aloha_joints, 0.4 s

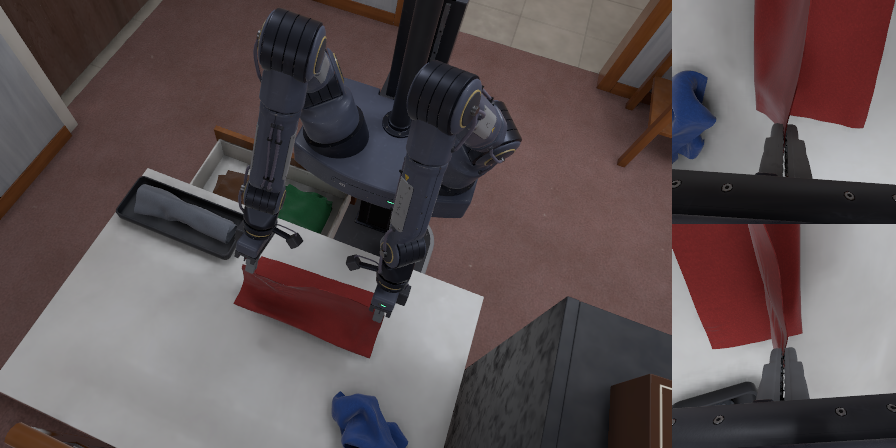R joints -34 45 -38 122 -3 0 -81, 452 -198 909, 35 -7 -93, 94 0 35, 2. L joints -44 54 -38 120 -114 -5 43, 447 114 894, 33 1 -95, -95 1 -33, 2. Torso joints 589. Base. Camera 804 98 1940, -45 -13 -88, -36 93 5
[-0.776, 0.938, -0.667, 2.091, -1.987, -0.079, 0.755, 0.02, -0.585, 0.794, -0.665, 2.137, -0.054, 0.009, -1.408, 0.02, 0.589, 0.000, 0.000, 0.000]

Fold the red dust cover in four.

[-0.355, 0.866, -0.140, 2.237, -2.335, 0.460, 0.953, 0.00, -0.581, 0.885, -0.657, 2.296, -0.025, -0.326, -1.382, 0.00, 0.589, 0.000, 0.000, 0.000]
